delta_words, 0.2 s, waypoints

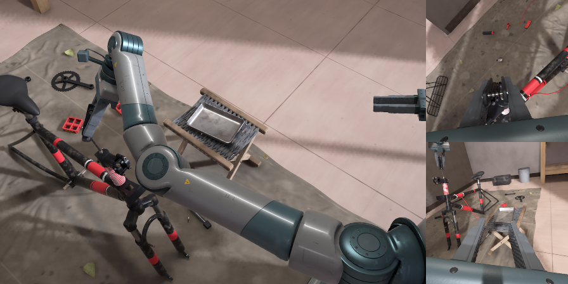R 534 1010 878, -94 26 24, 31 33 89, 45. L -334 907 696, -48 80 -35, -25 25 93, 28. Camera 1596, 1 81 58, 100 -1 0

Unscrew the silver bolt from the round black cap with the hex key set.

R right 0 L right 2 up 1 away 2 tipnear 2 ccw 7 tipleft 2 close 28
